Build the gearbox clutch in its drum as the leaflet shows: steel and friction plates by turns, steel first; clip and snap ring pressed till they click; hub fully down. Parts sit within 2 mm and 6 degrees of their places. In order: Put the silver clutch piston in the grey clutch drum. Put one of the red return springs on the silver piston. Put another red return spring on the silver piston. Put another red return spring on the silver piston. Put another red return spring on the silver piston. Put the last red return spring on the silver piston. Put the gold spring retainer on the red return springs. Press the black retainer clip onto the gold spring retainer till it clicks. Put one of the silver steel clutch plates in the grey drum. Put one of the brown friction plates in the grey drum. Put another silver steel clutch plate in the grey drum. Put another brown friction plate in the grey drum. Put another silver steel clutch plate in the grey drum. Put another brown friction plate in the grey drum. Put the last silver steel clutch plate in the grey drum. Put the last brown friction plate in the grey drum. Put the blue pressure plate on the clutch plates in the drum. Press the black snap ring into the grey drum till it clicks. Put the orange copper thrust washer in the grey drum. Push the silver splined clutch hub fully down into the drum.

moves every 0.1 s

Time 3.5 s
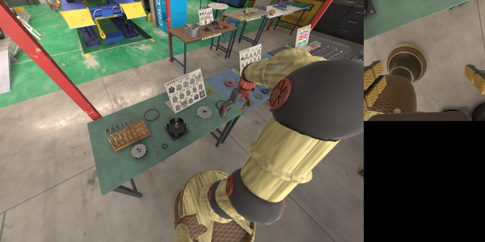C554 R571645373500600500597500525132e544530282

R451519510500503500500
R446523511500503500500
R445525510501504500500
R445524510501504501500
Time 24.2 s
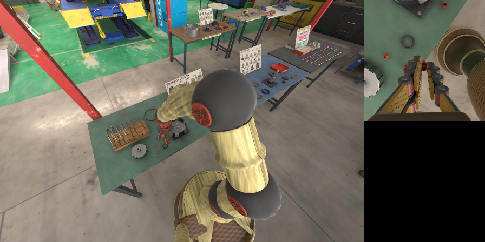C554 R475686347499600501590501456009e517539290

R539499522499529499500
R529499538500529499500
R519499549501529499500
R513499552501529499500
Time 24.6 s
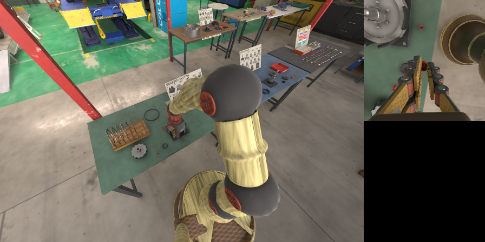C554 R487687360499600499563500422009e520540297

R509500555501529499500
R508502557501529499500
R507506559501528499500
R507513558501526500500
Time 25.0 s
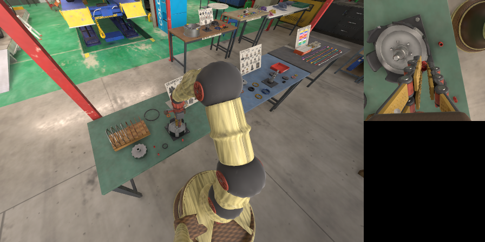C554 R491688384500600499525499403009e518547313

R506525550502523500500
R504537538502520500500
R502541520502512500500
R501537506
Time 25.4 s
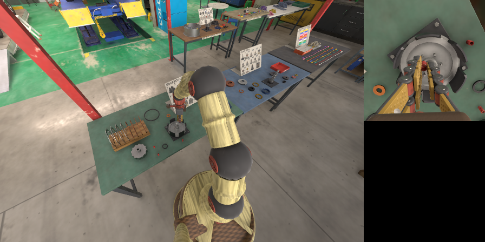C554 R492702399500600498497498400009e516560328

R501522499
R501507498501500500500
hold
R501499500
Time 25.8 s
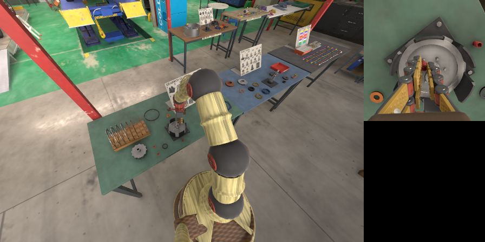C554 R492708399500600500497500400009e515563330

hold
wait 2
R501499499
hold
hold
